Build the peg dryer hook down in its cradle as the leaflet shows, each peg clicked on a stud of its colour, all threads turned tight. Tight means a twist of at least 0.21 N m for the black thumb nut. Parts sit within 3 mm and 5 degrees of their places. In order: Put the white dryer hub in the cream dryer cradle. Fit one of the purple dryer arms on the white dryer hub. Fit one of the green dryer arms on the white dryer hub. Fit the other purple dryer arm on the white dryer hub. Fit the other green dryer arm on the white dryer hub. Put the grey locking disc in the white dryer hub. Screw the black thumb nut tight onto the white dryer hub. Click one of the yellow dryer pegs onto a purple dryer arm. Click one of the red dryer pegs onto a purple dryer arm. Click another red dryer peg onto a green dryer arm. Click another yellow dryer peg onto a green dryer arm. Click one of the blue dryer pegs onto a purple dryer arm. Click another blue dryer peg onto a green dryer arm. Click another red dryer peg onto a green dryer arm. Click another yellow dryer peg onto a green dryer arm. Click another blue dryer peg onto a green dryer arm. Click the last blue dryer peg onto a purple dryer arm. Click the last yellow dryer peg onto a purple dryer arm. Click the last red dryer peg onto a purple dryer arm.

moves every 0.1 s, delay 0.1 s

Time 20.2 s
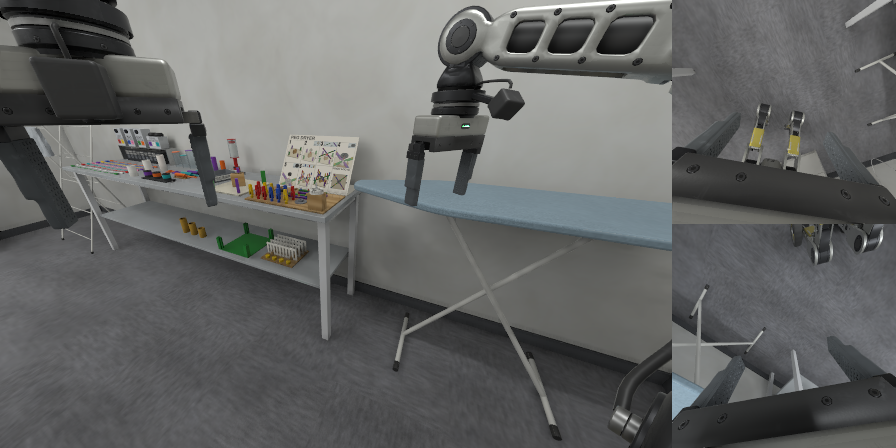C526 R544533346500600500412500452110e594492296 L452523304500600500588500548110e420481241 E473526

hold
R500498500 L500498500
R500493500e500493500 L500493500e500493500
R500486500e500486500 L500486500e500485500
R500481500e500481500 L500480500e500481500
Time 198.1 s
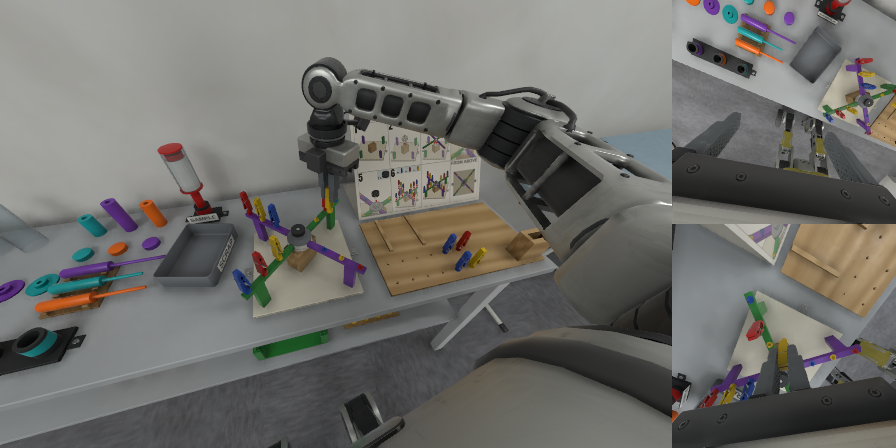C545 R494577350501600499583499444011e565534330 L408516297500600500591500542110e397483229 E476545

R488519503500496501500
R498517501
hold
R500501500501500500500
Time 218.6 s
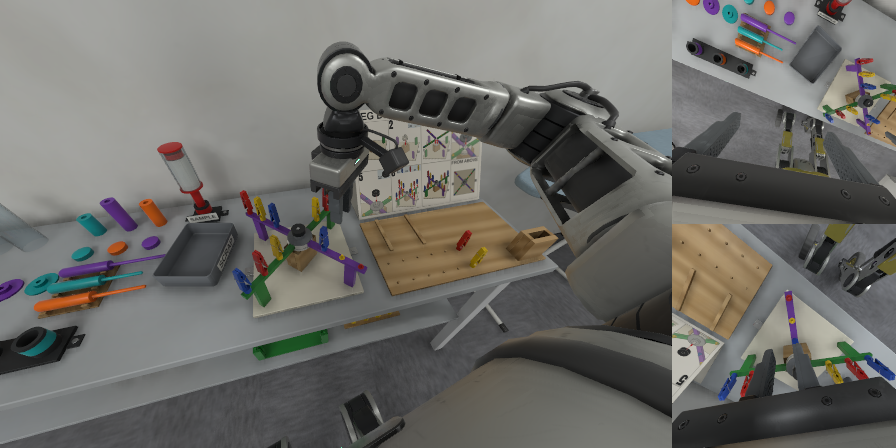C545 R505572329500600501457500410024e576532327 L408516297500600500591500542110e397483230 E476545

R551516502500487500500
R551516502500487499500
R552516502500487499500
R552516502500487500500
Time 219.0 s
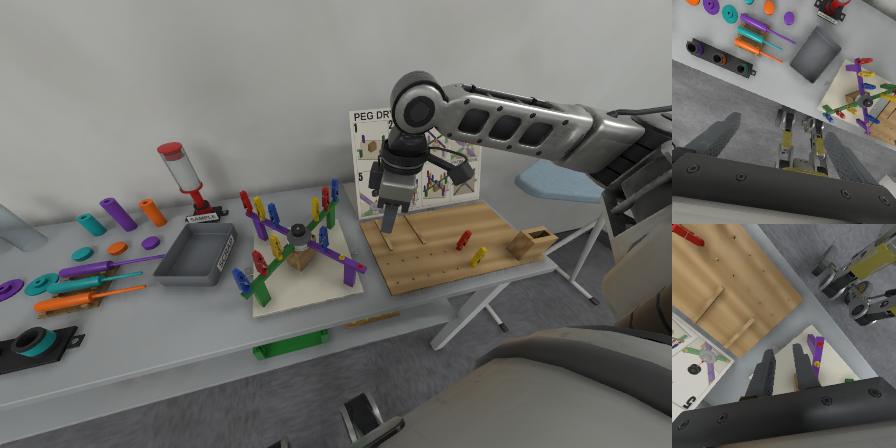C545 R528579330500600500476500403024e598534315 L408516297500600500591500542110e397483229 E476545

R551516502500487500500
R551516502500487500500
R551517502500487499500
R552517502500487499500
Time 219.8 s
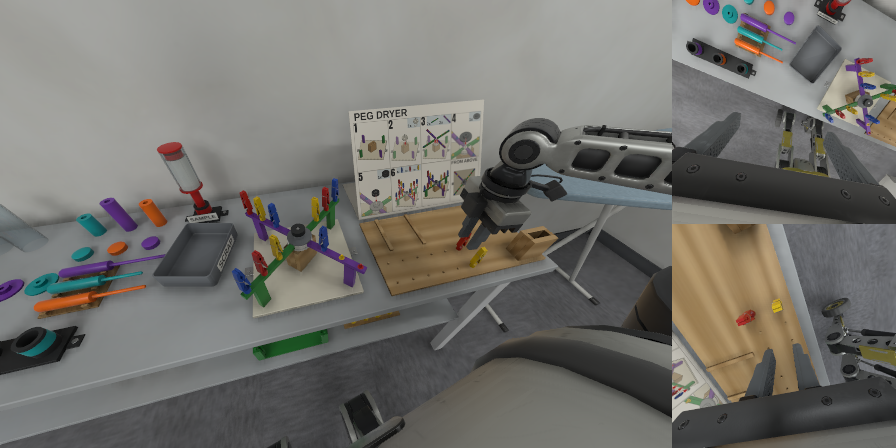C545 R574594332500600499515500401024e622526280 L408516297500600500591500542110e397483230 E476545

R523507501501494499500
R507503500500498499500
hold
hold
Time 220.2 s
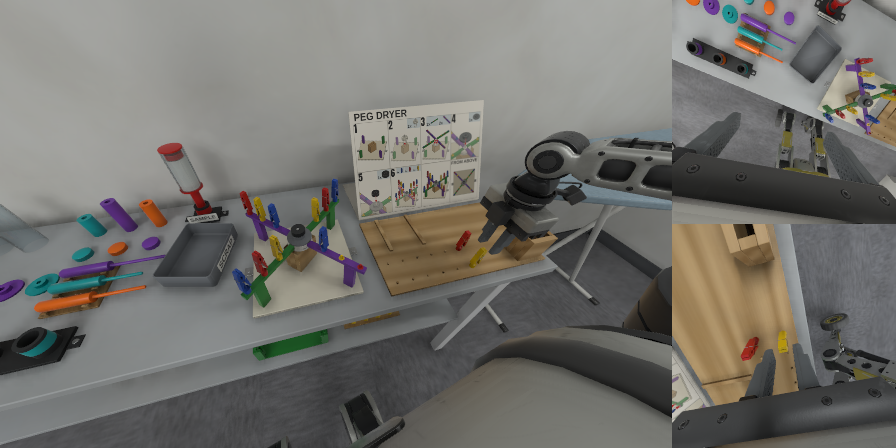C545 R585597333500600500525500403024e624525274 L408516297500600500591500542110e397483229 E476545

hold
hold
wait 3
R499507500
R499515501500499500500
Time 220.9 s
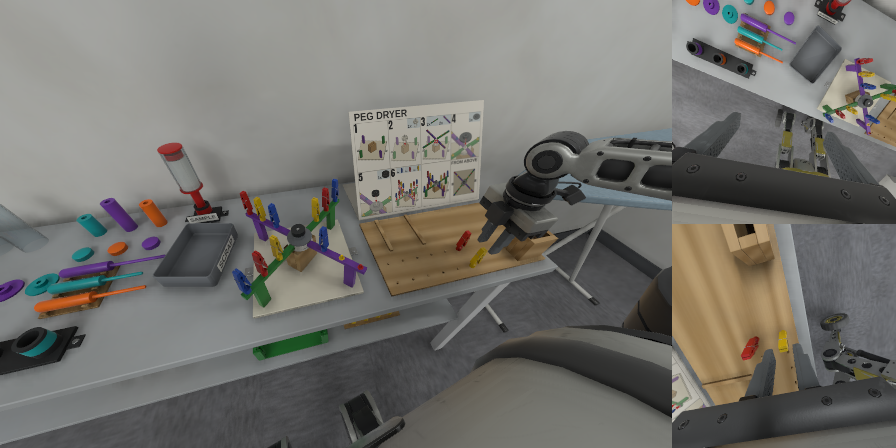C545 R585598333500600500525500403024e624525274 L408516297500600500591500542110e397483229 E476545

R500518501
R501517500
R500514500
R500510500
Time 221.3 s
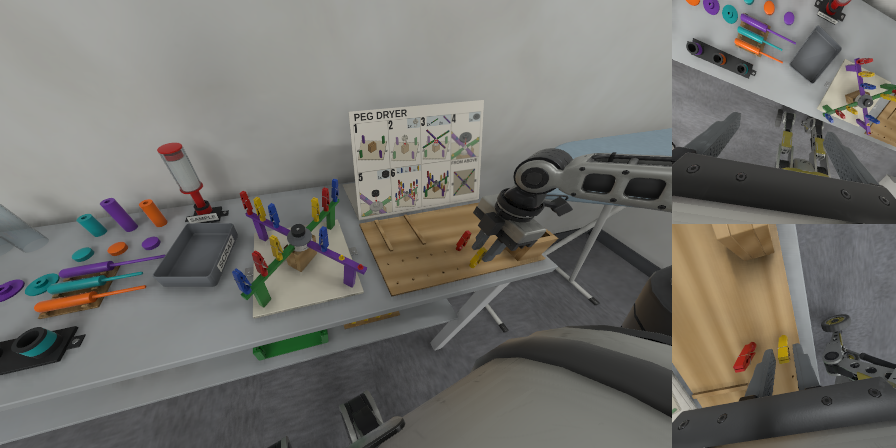C545 R585605333500600500526500403024e623526277 L408516297500600500591500542110e397483229 E476545

R500505500
hold
R500500500
R500500500500500500476
hold
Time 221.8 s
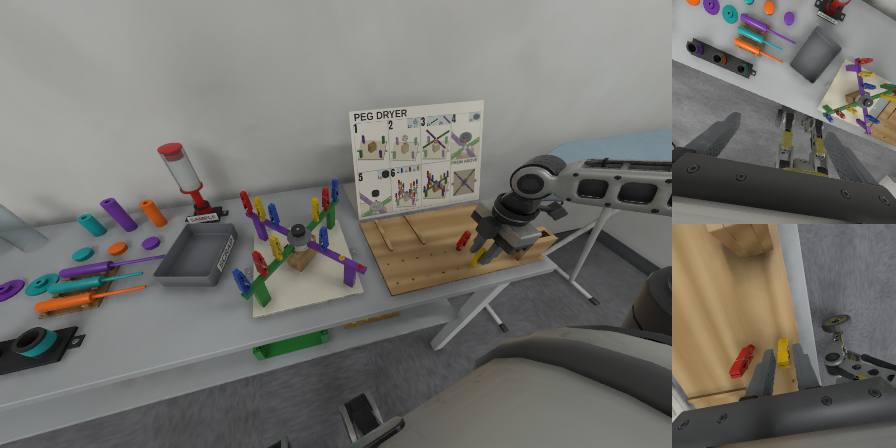C545 R585607333500600500526500403024e623526278 L408516297500600500591500542110e397483229 E476545

hold
hold
R500498500
R500489500
R498478500
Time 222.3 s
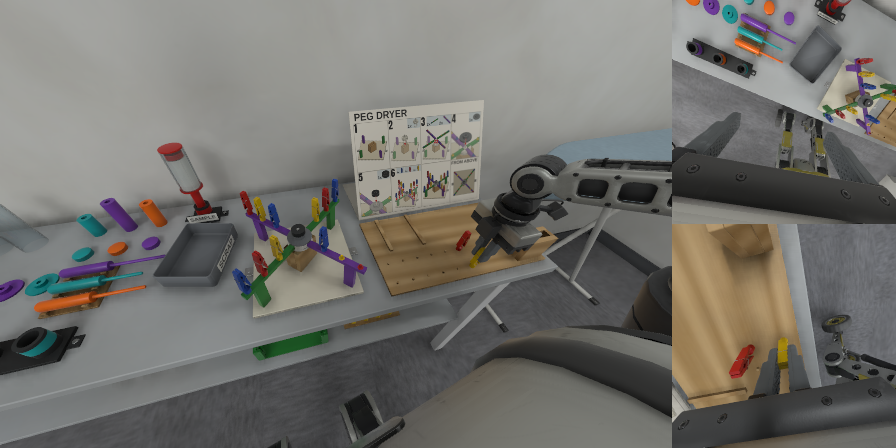C545 R585607333500600500526500403011e623526278 L408516297500600500591500542110e397483229 E476545

R487473498500504500500
R473474497500508500500
R461479496500510500500
R454485495499512500500
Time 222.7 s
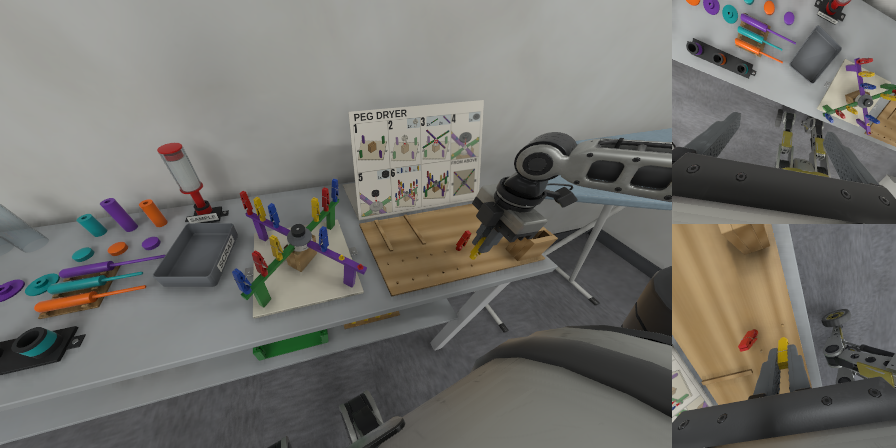C545 R579596332500600501520501402011e623526277 L408516297500600500591500542110e397483229 E476545

R452487495499513501500
R452487495500514501500
R452487494500514500500
R452487494500514500500
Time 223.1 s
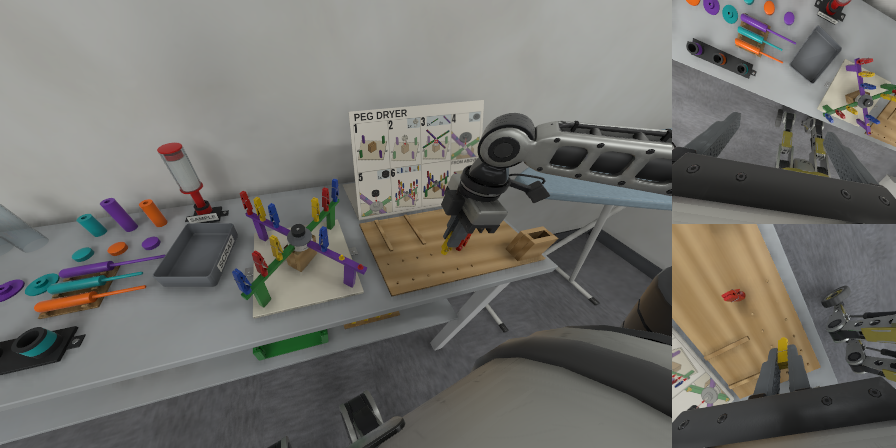C545 R561591330500600500503500400011e618530290 L408516297500600500591500542110e397483229 E476545

R452487495500514500500e474507541
R452487494500513500500
R453487495500513501500
R453488494499514501500
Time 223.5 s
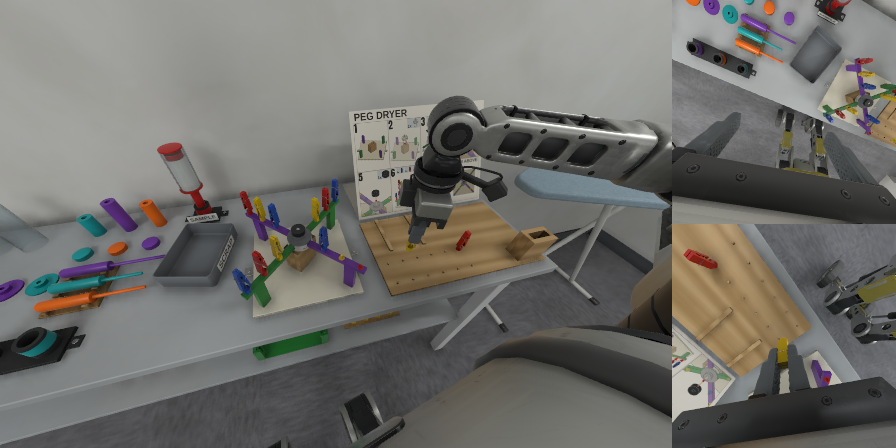C545 R537584327501600501480501402011e606534308 L408516297500600500591500542110e397483229 E476545

R452487494499514500500
R452488495500514500500
R454491495500513501500
R458496495500512501500
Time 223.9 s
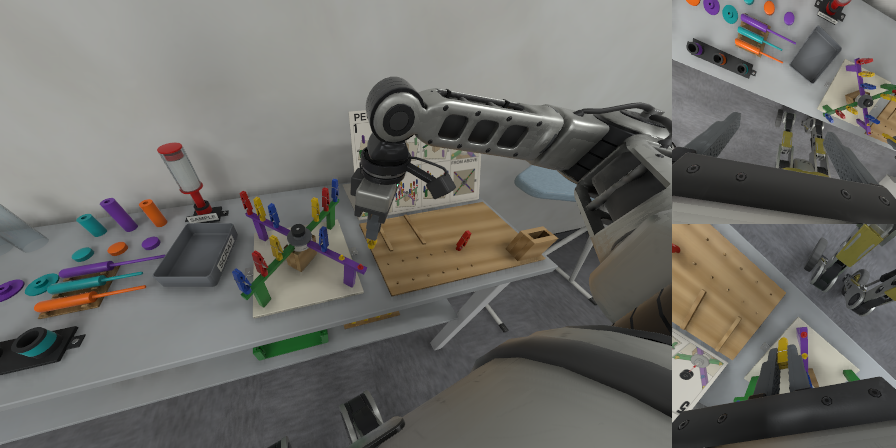C545 R518579324501600500462500407011e586535323 L408516297500600500591500542110e397483229 E476545

R474508497500508500500
R490518499
R498514500
R500505500
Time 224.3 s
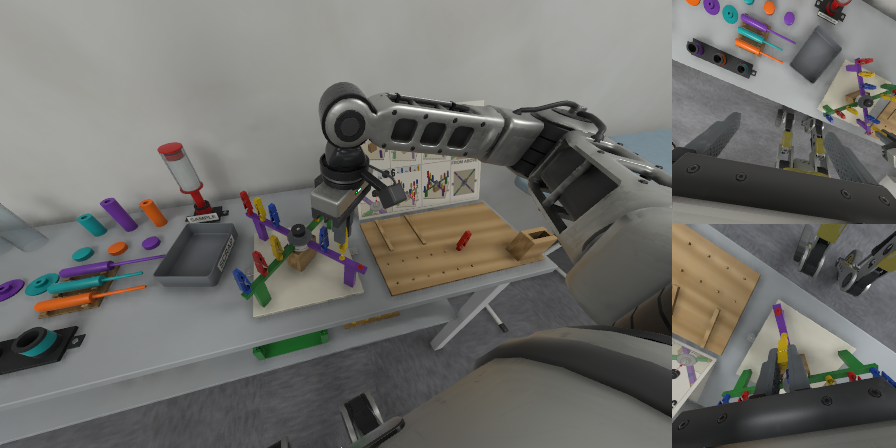C545 R504581322501600500449500414011e574537328 L408516297500600500591500542110e397483229 E476545

hold
hold
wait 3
R501500500
hold
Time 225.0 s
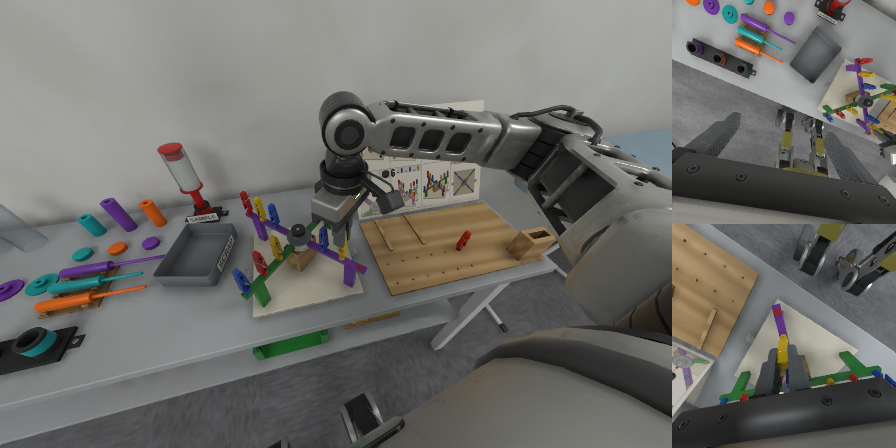C545 R503582322500600500449500414011e575538328 L408516297500600500591500542110e397483229 E476545

hold
hold
R500502500
R499504500
R499505500
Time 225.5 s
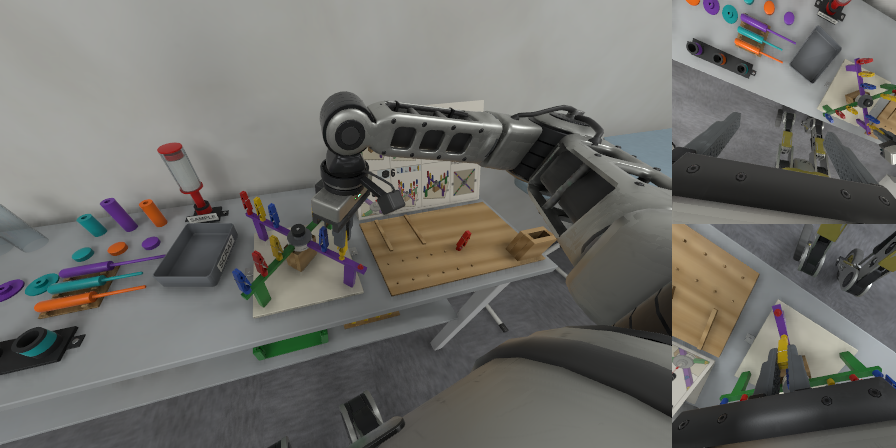C545 R504583322500600500449500414011e575538328 L408516297500600500591500542110e397483229 E476545

R500505499
R500507500
R500510500
R500513500
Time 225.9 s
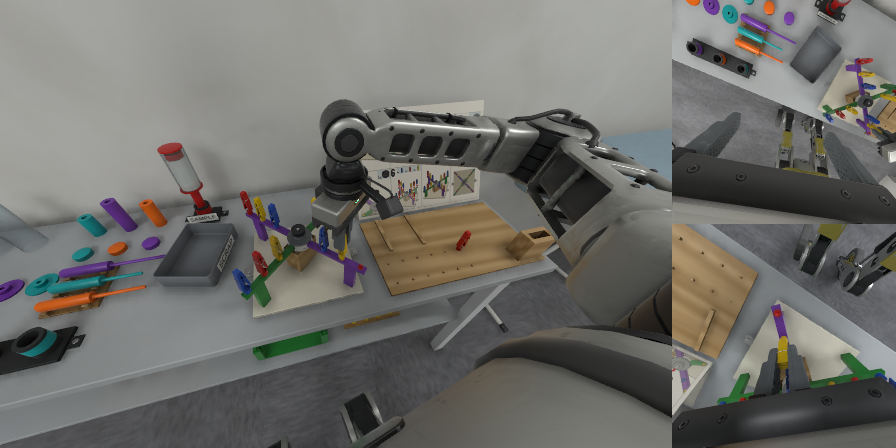C545 R503585322500600500449500414011e575539327 L408516297500600500591500542110e397483230 E476545

R500516500
R500514500500500500500
R500513500
R500506500
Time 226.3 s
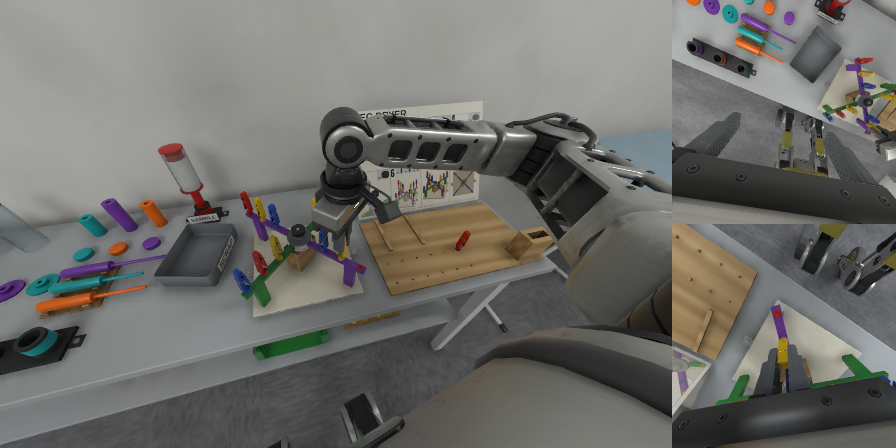C544 R503587323500600500449500414011e575540328 L408516297500600500591500542110e396483230 E476545

R500500500e502497500
R500498500e502496500
Re501498500
hold
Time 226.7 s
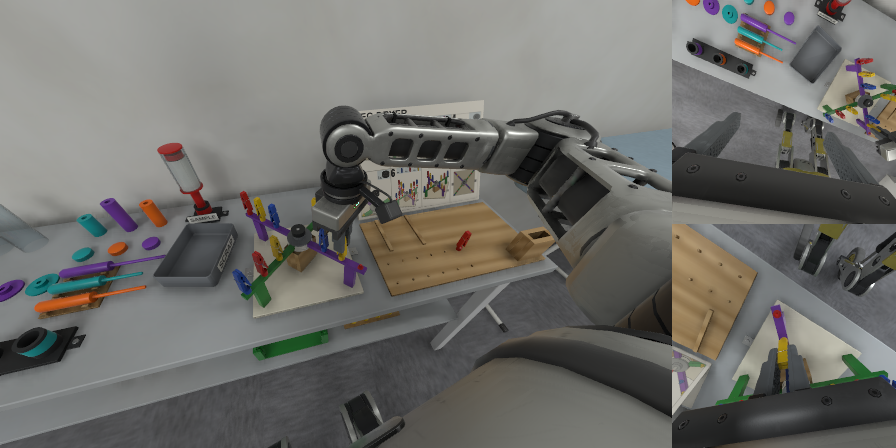C545 R503586322500600500449500414011e575539327 L408516297500600500591500542110e397483229 E476545

hold
R500500500
R500501500500500500513
hold
hold
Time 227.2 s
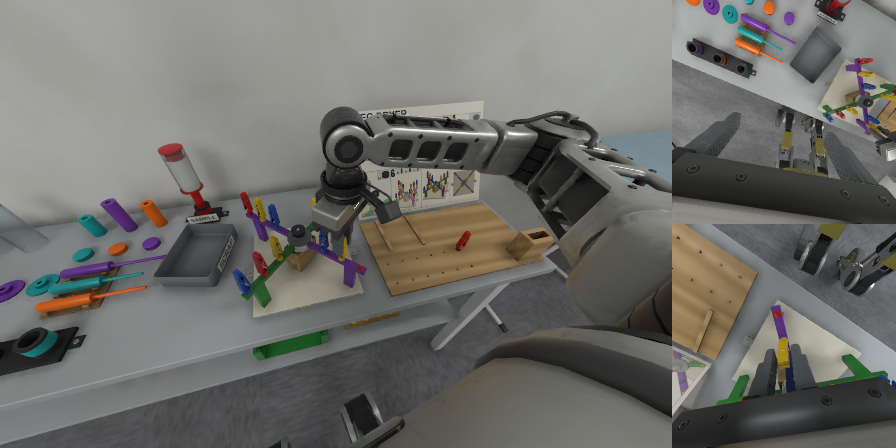C545 R503587322500600500449500414020e575539327 L408516297500600500591500542110e397483229 E476545

hold
R500499500
R500489500
R500476500
R501466500
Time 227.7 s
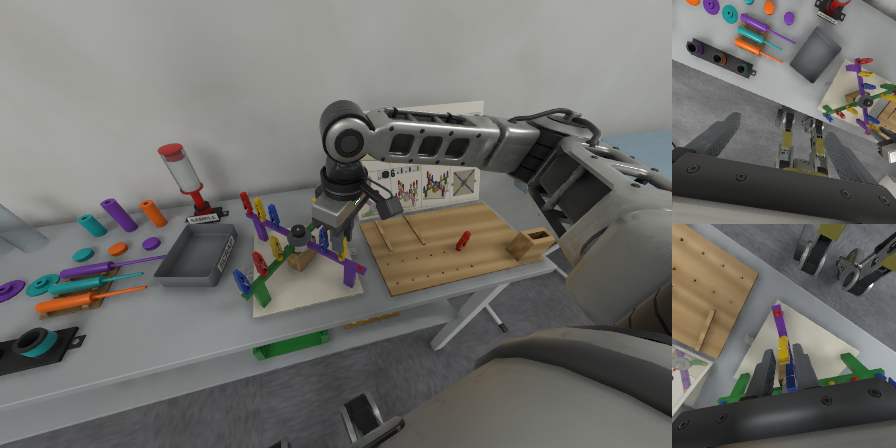C545 R503583322500600500449500414024e575538327 L408516297500600500591500542110e396483229 E476545

R504465502500499500500
R519480506500494500500
R536499511500490500500
R545511513500488500500
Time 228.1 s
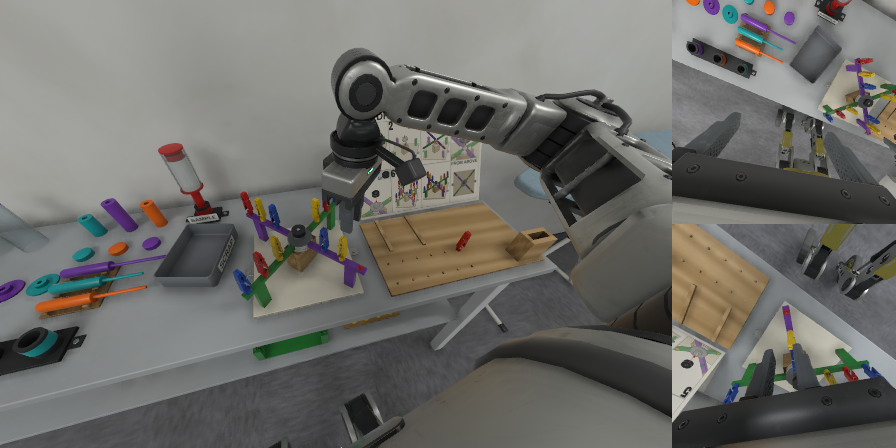C545 R507572323500600500453500412024e578533327 L408516297500600500591500542110e397483229 E476545

R546515513500487500500
R545517513500487500500
R545517513500487500500
R545517513500487499500
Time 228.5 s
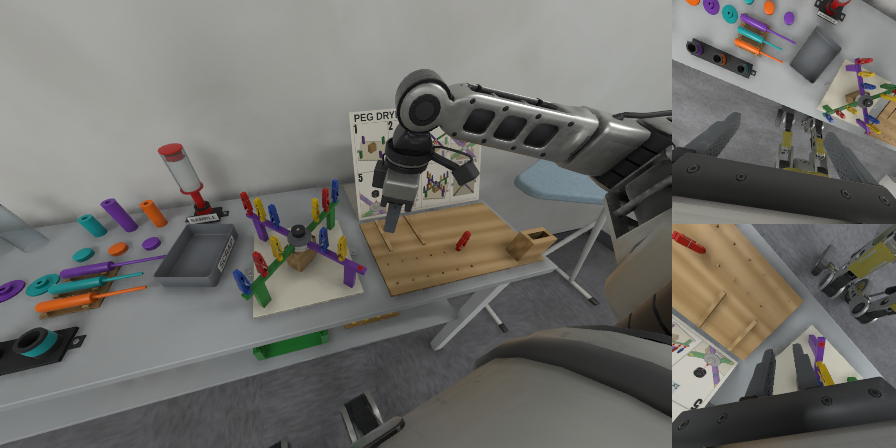C545 R527578330499600500471500404024e597535316 L408516297500600500591500542110e397483229 E476545

R545517513500487499500
R546516513500486500500
R546516513500486500500
R545516513501487500500
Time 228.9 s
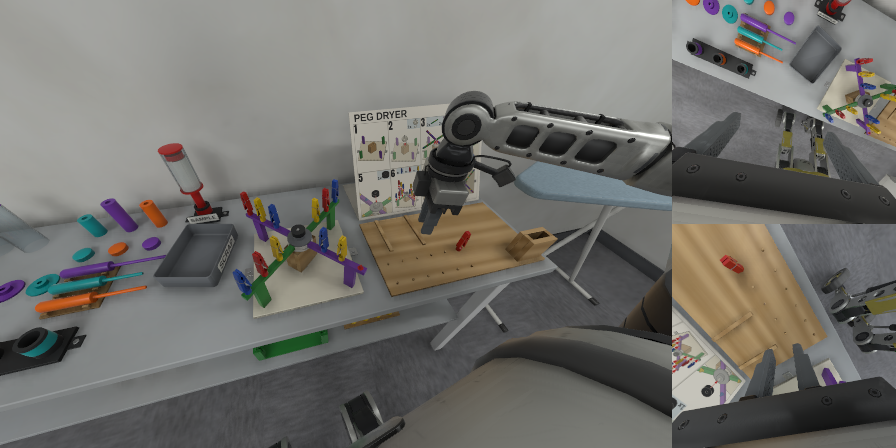C545 R550586336500600499493499400024e611534302 L408516297500600500591500542110e396483229 E476545

R545517514501487500500
R545517513500487499500
R544516512500487499500
R540514512500488500500e506498487
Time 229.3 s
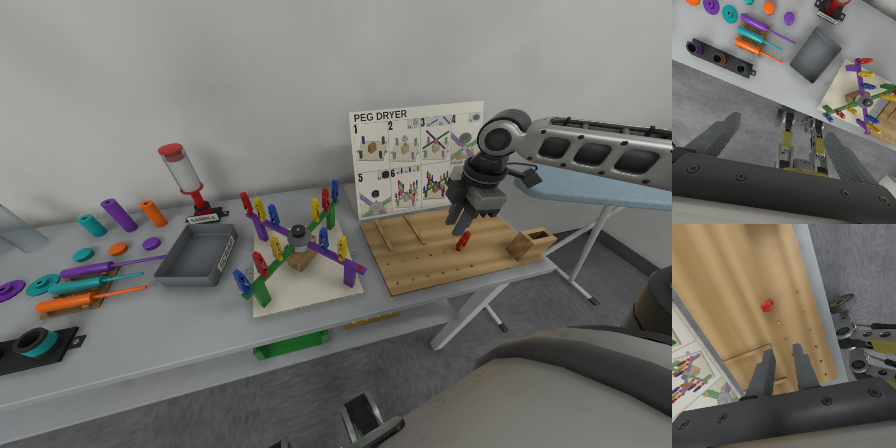C545 R570594343500600500513500401024e618530291 L408516297500600500591500542110e396483229 E476545

R534512510500490500500e505499490
R520507506501494500500e503499495
Re501499498
hold
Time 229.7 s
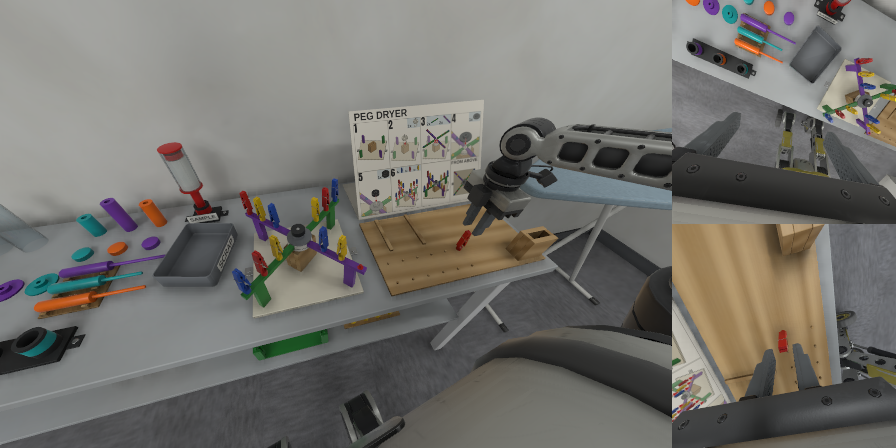C545 R581597346499600500525500403024e620529286 L408516297500600500591500542110e397483229 E476545

hold
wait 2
R499500500
hold
R499500500
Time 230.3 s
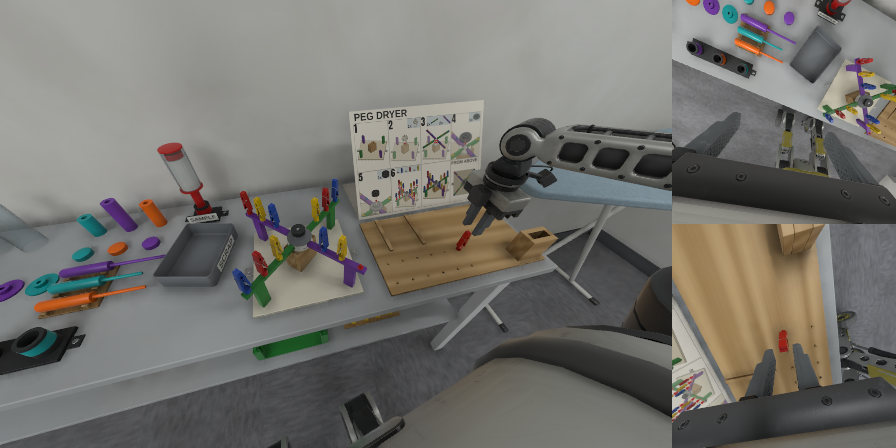C545 R581597346500600500525500403024e620529286 L408516297500600500591500542110e397483229 E476545

hold
hold
hold
R500507500
R501515501
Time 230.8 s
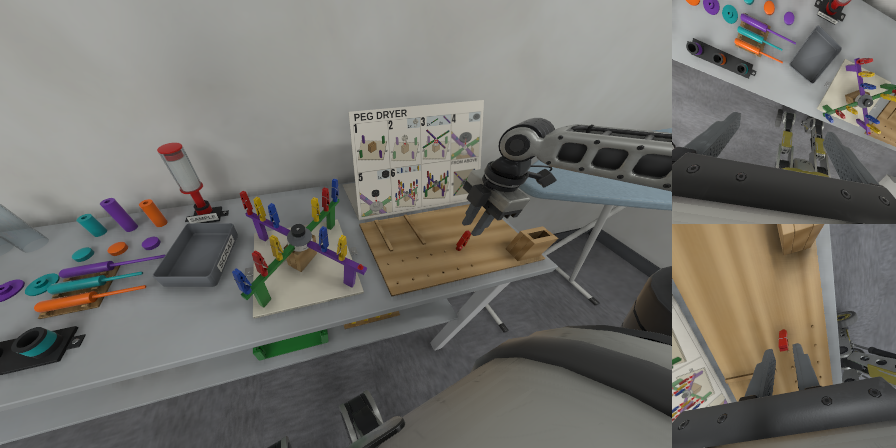C545 R581598346500600501525501403024e620529287 L408516297500600500591500542110e397483229 E476545

R501518501
R500518500
R500515500
R500510500
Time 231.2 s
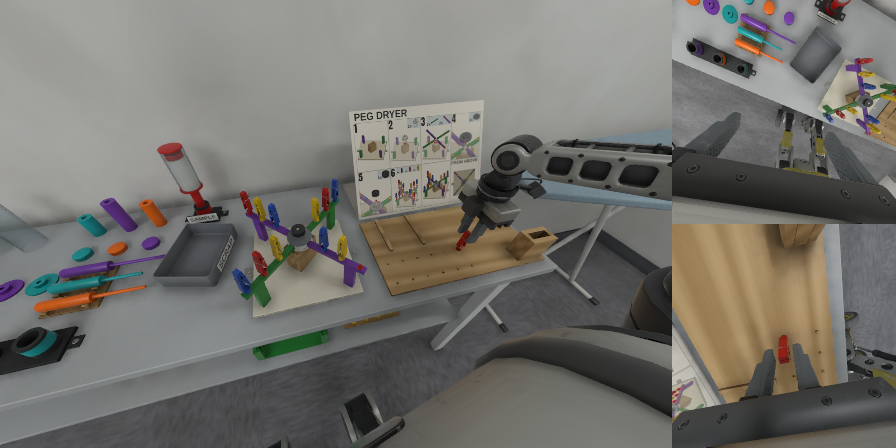C545 R581606346500600500525500403024e619530288 L408516297500600500591500542110e397483229 E476545

R500505500
hold
hold
R500500500499500500476
hold
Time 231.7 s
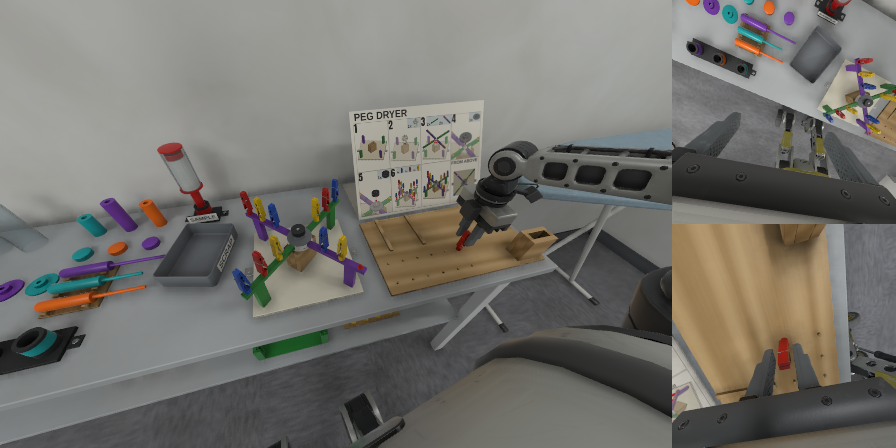C545 R581607347500600500525500403024e619530289 L408516297500600500591500542110e397483229 E476545

hold
hold
R500498500
R499487499
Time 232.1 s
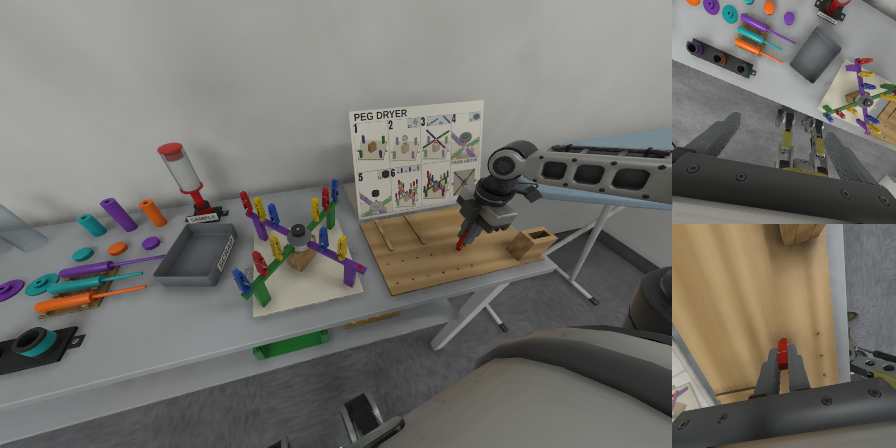C545 R581607347500600499525500403011e619530289 L408516297500600500591500542110e397483229 E476545

R497476499501501500500
R489468496500504500500
R479466491499507500500
R467472486500511500500
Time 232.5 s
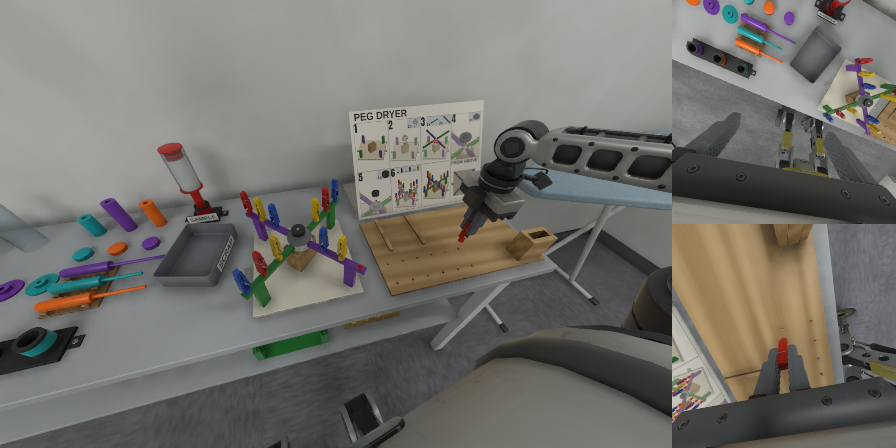C545 R579598346500600500522500402011e619529287 L408516297500600500591500542110e397483229 E476545

R457481482500514500500
R453486480500515500500
R453487480499515500500
R453487481499516500500
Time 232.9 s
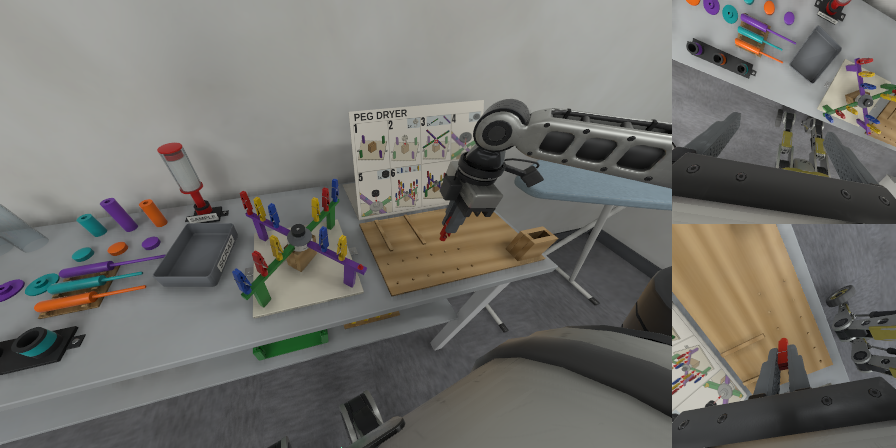C545 R562588338500600501503501400011e617530292 L408516297500600500591500542110e397483229 E476545

R453488481500516500500e481505530 Le500500501
R453488480500516501500
R453487480499516501500
R452488480499516500500
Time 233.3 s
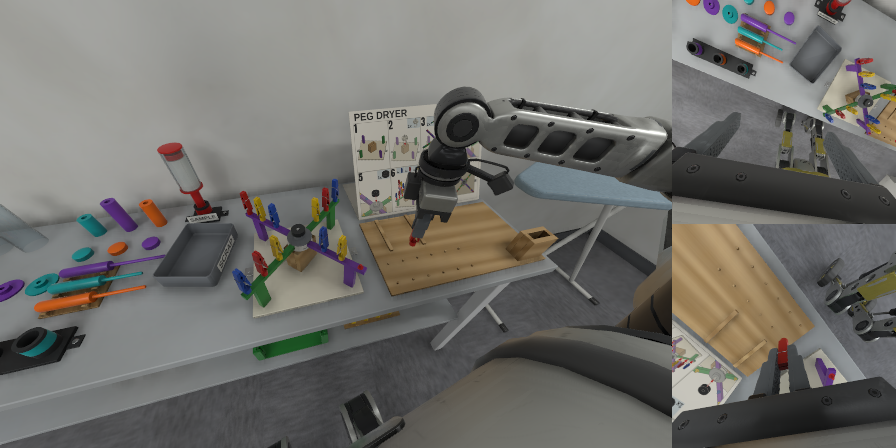C545 R538582328500600500476500403011e609533305 L408516297500600500591500542110e397483230 E476545

R452488481500516500500
R454490481500515501500
R458495482500514501500
R473508488500510500500
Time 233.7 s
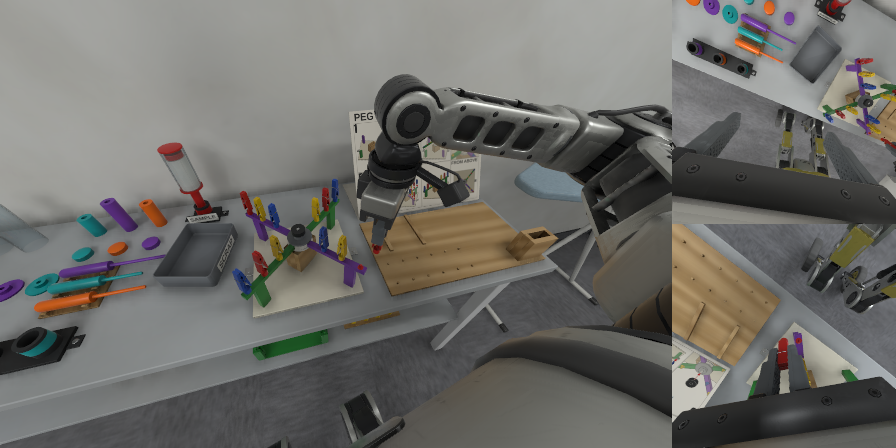C545 R520577320500600500457500410011e591535320 L408516297500600500591500542110e397483229 E476545

R489519495
R498515499499501501500
hold
hold
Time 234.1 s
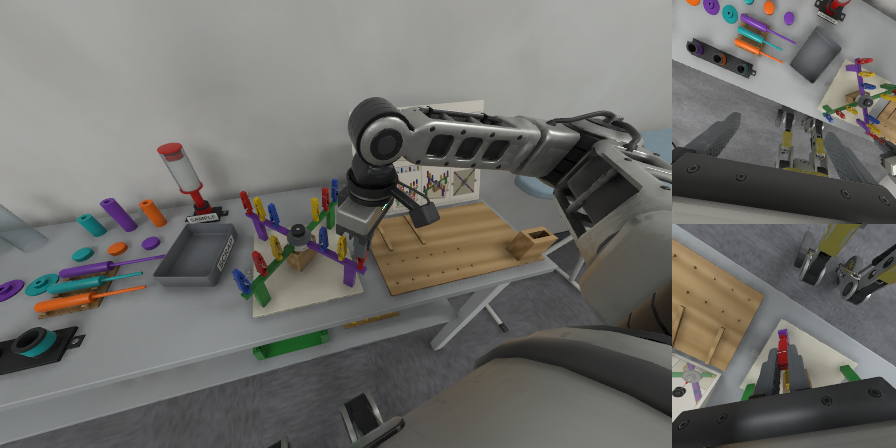C545 R513582316500600500449500414011e584538324 L408516297500600500591500542110e397483229 E476545

R500500500
hold
R500502500
R501505501
R501505501
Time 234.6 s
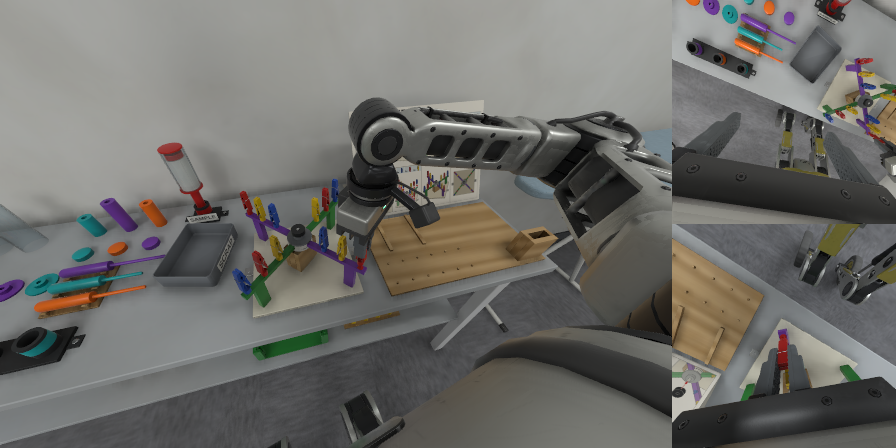C545 R513583316500600500449500414011e584538324 L408516297500600500591500542110e397483229 E476545

R500505500
R500507500
R500510500
R500514500e501502499
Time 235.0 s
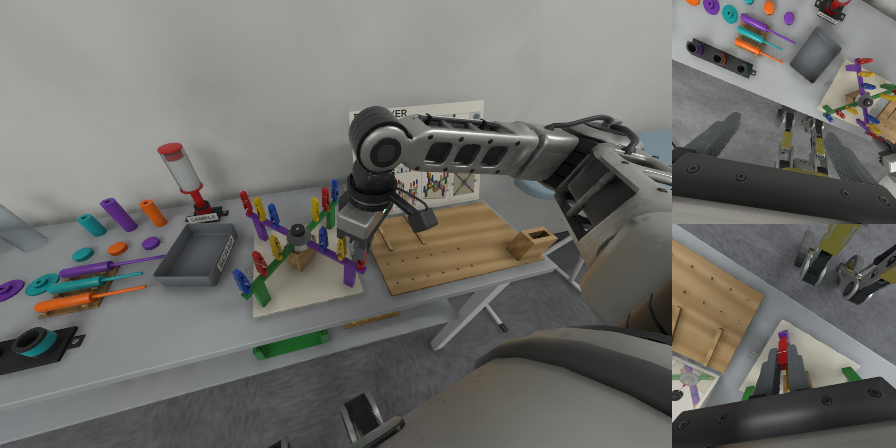C545 R513585317500600500449500414011e584539324 L408516297500600500591500542110e397483230 E476545

R500517500
R500514500
R500512500
R500506500
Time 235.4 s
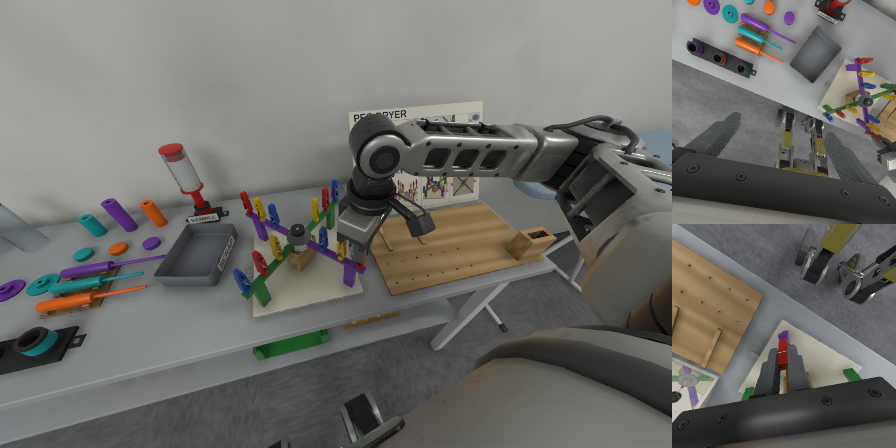C544 R513587317500600501449500414011e585539324 L408516297500600500591500542110e396483230 E476545

R500499500
R500498500
hold
hold
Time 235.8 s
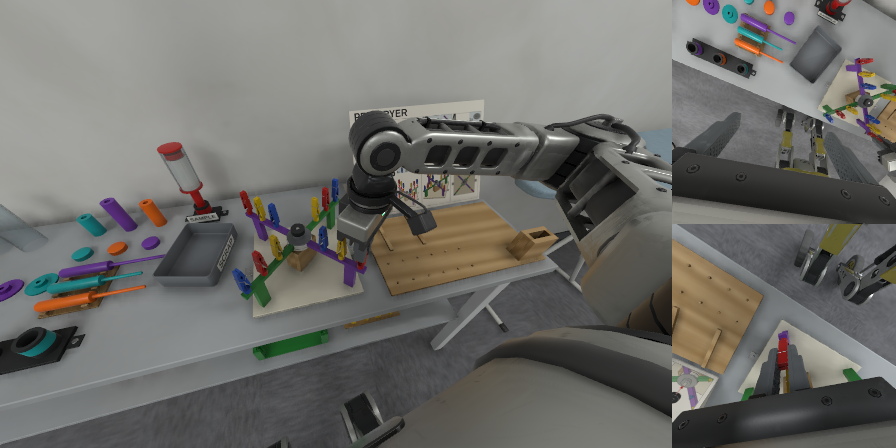C545 R513586317500600500449500414011e585539323 L408516297500600500591500542110e397483229 E476545

hold
R500500500
R500501500501500500513
hold
hold
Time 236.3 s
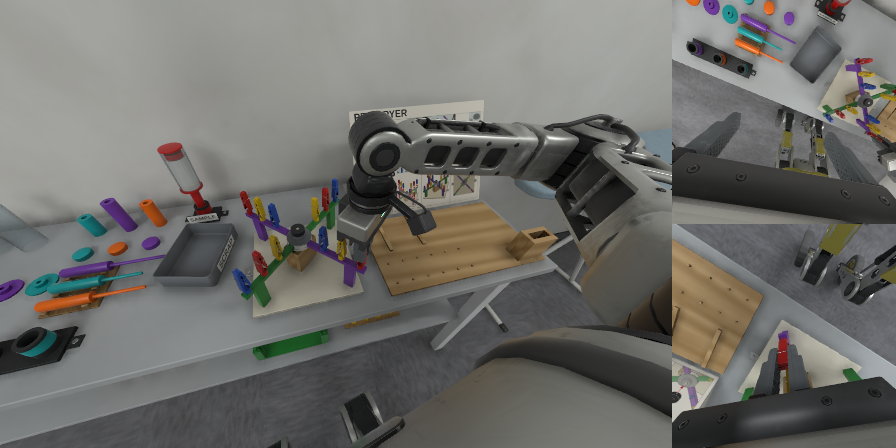C545 R513586317500600500449500414022e584539323 L408516297500600500591500542110e397483229 E476545

hold
R500498500
R500488500
R500476500500500500540
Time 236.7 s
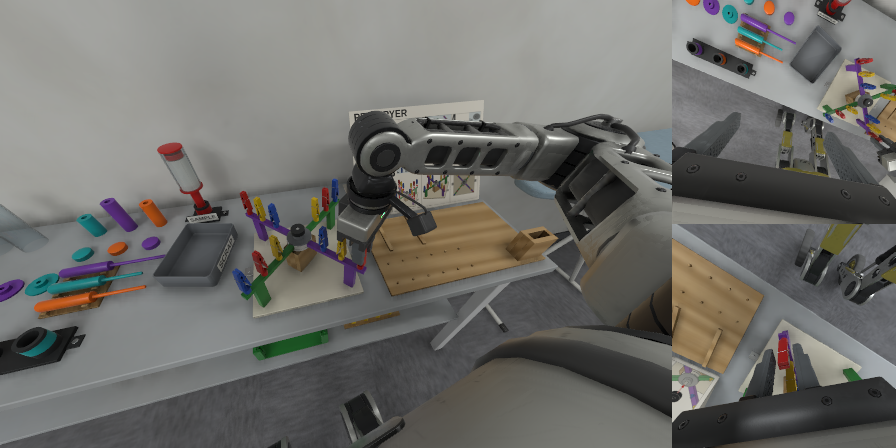C545 R513585317500600500449500414024e584539323 L408516297500600500591500542110e397483229 E476545

R501467500499500500540
R505463500499500500540
R520468501500500500523
R536477502
